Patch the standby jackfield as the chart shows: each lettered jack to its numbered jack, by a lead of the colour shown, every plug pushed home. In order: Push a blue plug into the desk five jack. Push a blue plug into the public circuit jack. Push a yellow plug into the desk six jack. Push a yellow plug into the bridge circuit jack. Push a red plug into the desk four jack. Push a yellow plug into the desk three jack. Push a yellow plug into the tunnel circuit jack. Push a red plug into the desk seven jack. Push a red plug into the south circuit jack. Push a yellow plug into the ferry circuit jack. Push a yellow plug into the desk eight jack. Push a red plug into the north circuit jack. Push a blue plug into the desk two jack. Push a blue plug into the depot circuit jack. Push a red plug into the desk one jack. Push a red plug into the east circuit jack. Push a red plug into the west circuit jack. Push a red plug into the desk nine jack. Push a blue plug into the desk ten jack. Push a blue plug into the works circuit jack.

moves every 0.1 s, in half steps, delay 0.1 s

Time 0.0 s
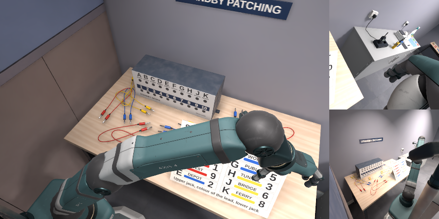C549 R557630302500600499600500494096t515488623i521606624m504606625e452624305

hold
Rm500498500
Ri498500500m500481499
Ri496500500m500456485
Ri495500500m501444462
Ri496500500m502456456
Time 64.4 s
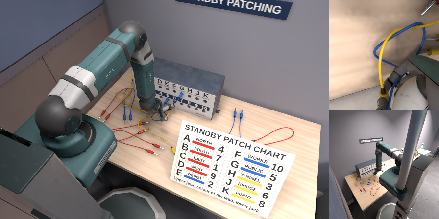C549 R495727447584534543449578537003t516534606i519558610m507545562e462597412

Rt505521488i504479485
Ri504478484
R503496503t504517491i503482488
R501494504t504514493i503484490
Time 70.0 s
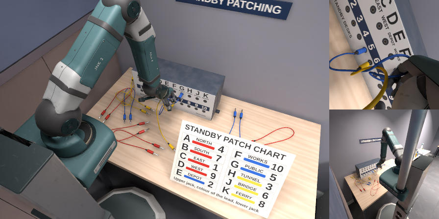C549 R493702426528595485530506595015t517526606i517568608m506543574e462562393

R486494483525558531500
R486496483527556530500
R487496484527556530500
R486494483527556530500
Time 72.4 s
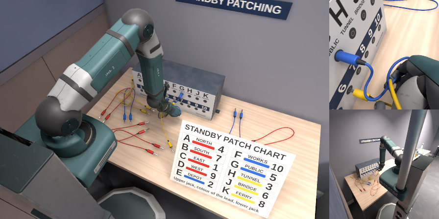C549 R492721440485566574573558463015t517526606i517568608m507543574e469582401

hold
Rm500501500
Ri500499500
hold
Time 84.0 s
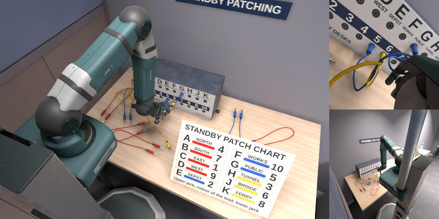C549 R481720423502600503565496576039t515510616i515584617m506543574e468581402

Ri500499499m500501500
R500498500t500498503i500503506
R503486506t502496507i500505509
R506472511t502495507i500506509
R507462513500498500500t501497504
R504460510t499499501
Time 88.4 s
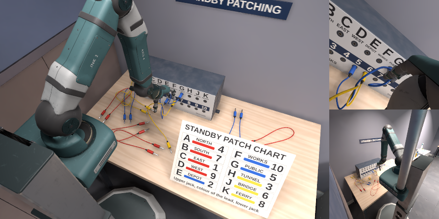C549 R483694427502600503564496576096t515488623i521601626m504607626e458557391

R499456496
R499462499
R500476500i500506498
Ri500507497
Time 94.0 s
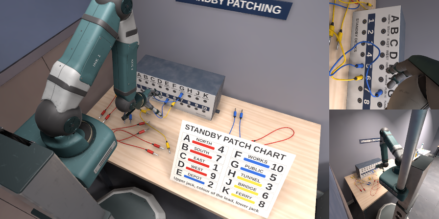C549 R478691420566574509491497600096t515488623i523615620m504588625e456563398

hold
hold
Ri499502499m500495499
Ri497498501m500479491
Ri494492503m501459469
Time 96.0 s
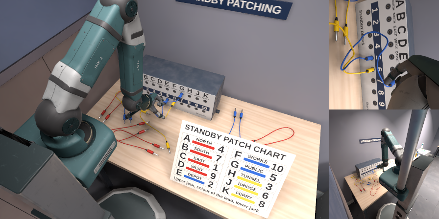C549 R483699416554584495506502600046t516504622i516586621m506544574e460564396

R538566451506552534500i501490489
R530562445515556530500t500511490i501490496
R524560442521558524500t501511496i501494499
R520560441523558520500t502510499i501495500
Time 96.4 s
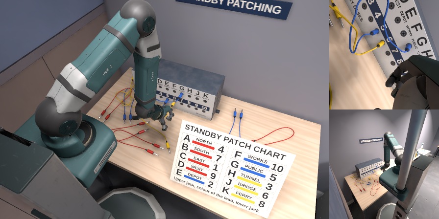C549 R490713405527595485543502590026t516518608i517572608m506544574e472572392

R519560442524556518500t500500499i500499499
R519558442523556517500t500501498i501495498m500500498
R517554446523552514500t500499499i500498500m501500500
R514542458518542510500t500501500m501500500
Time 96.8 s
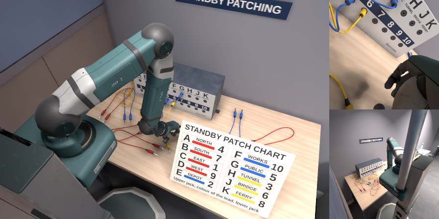C549 R493726394508600495577497564018t517523606i517568607m506544574e484586387

R511530469513530507500i500499500m500500501
R506514483507516504500t500506499i501494498m500500498
R501504493501504501500t500502500i500498500m499500500
Rt501506499i501495499m500500498
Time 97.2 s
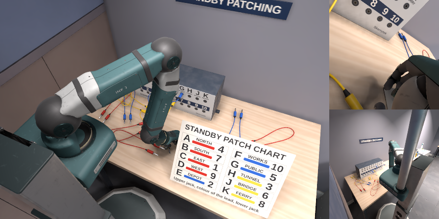C549 R494732389503600502588496548014t517526606i518565606m507543573e489595382

Rt500500501i499504502m500500501
Rm500500501
Ri499504501
R497502500504504501500t500499500i500501500
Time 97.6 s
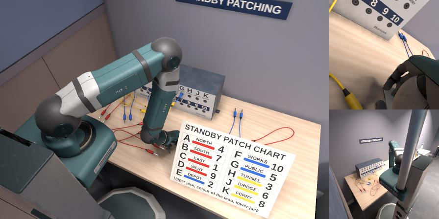C549 R494732389503600502587496549013t517527607i517567608m506543574e489595382

R492506503511512503500
R486510506517520506500
R482514510525528509500
R479514510530532510500
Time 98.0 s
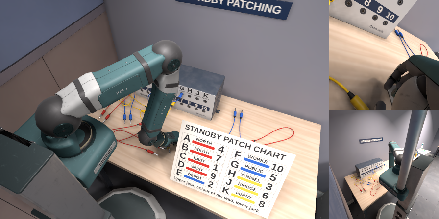C549 R492733390501599511592495538014t517527606i517567608m506543574e489597383

R476516510531532509500
R480520508527526507500
R486528506518518507500
R492530503510510504500
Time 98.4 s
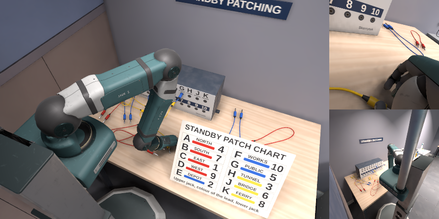C549 R488737393499595531598496517014t517527606i517567608m506543574e489606385

R497530500504504501500
R500522500
hold
hold
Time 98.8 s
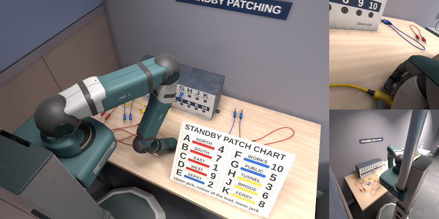C549 R487741393498594534599497513013t518528605i517567608m506543574e489612386

Rt499498502
hold
Rt500497502
R503514494
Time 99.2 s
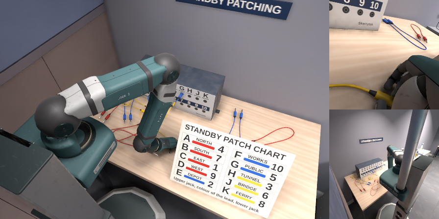C549 R487741394497594534599498514012t517529605i517567608m506543574e489611386

Rt501501502i501496500
Rt501503501i501495500
Ri500495500
Rt500502501i500495500
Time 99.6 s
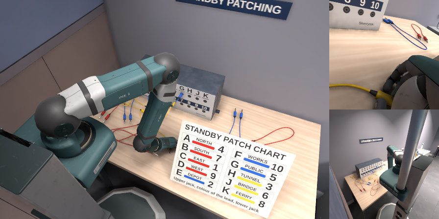C549 R486741394496594534599499514007t518532606i518564608m506543574e489611387

Ri500495500
Rt499502501i501495500
Rt498503500i500495500
Rt498499500i500499500
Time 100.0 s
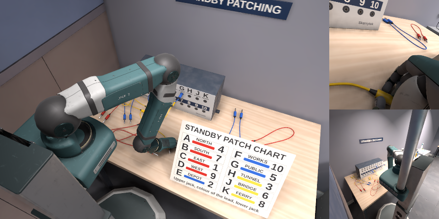C549 R486741394497594534599498514003t520533606i518559608m506543574e489611386

Rt498501499i500498498m500500499
Rt499504498i501496497m500500497
R501510496
Rt498505498i501495498m500500497
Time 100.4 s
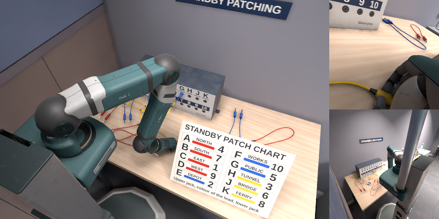C549 R487741394497594534599498514003t520533606i518558607m506543572e489612386

Rm500500497
Rm500500497
Rm500500497
hold
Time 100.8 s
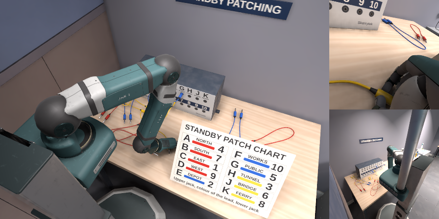C549 R487741393498594534599498513002t520534606i519558608m506543569e489612386

Rm500500497
hold
hold
Rm500501497
hold
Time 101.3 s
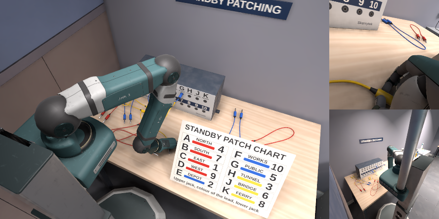C549 R487741393498594534599497513002t520534606i519558608m506543565e489612386

R501508499494492497500
R501508499489486494500
R501508499483480494500
R501508499479476493500
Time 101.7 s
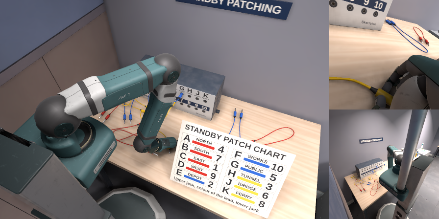C549 R487741393498596529598497520002t520534606i519558608m506544563e489611386

R500506500479474493500
R500506500480474491500
R500506500482474490500
R500506500482472490500
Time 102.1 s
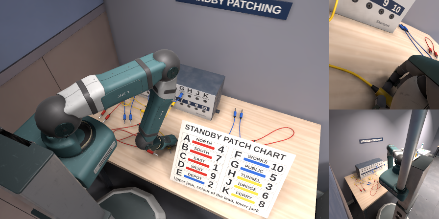C549 R487741393498599515592496538002t520534605i518558607m506544563e488608387

R500506500482472490500
R499506499482472490500
R497506500483472489500
R497506500483472489500
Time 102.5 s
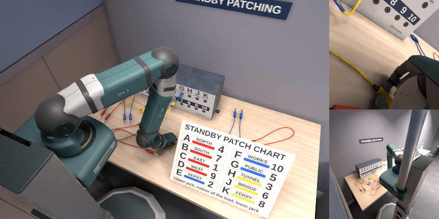C549 R488741393504600502583496556002t520534605i518558607m506544563e488607388

R499506499483474489500
R499506499484474487500
R497506500484472484500
R497504500485472484500
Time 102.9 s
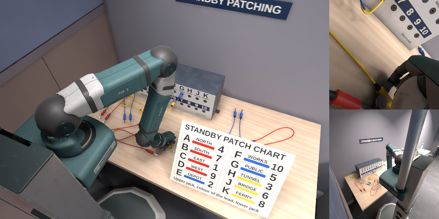C549 R488742393514599492570496571002t519534605i518559607m506544563e487606389

R497504497485474484500
R497506497486474483500
R496504499487474482500
R496504499487474482500
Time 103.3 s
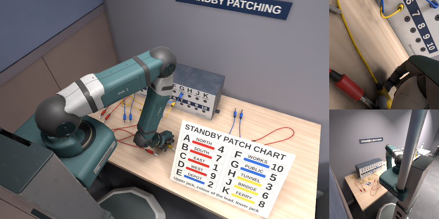C549 R488741392528595487555495583003t519534605i518559607m506544563e486608391

R497504497487476482500
R497504497487476479500
R499504499489476477500
R499504499490478476500
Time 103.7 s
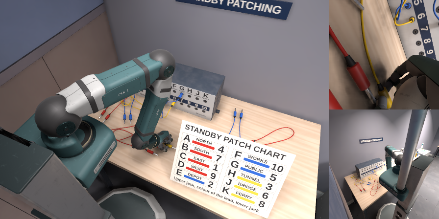C549 R488741392544589485539496592003t518534605i518559607m506544563e485612392

R499504499492480475500
R499504499492480475500
R499504499492480475500t501503499m500501500
R499506499493482473500
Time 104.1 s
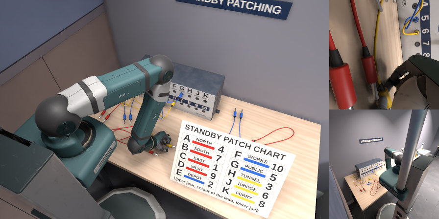C549 R489741393561579488524495597003t518534605i518559608m506544563e484618393

R500506500493484476500
R500506500494488480500
R501506499496492487500
R501506499
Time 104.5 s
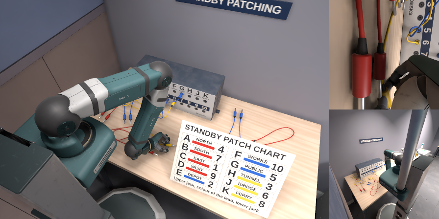C549 R489741393573568492514496599003t518534605i518559608m506545563e482624394

hold
hold
Rt502508497i502489495m500499501
R501502499t503515493i504483490m500499502
R501484499t504520489i505479486m500499501
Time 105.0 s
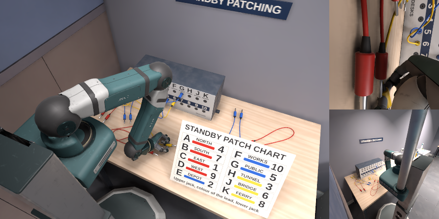C549 R489740393574567492513497599003t518534605i518559608m506545563e482625394

R501462501499498499500t503520489
R508442511489492497500t502519489i504481488m500501499
R514434523477482494500t501515492i503485491m500501498
R521442535463470491500t500511495i502488494m500501497
